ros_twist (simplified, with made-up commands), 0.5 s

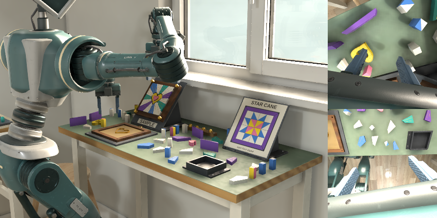R 300 -310 281, 0 0 -100, 20 -98 0, 110. L 419 186 53, 0 0 -100, 84 -55 0, 66. Base. Camera -763 -1481 572, 65 72 -25, 74 -68 -2

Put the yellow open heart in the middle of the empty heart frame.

right_twist: {linear: {x: 0.000, y: 0.000, z: 0.000}, angular: {x: 0.00, y: 0.00, z: 0.00}}
right_gripper: {position: 0.110}
left_twist: {linear: {x: -0.093, y: 0.011, z: 0.015}, angular: {x: 0.00, y: 0.00, z: -0.06}}
left_gripper: {position: 0.066}
cmd_vel: {linear: {x: 0.000, y: 0.000}, angular: {z: 0.000}}
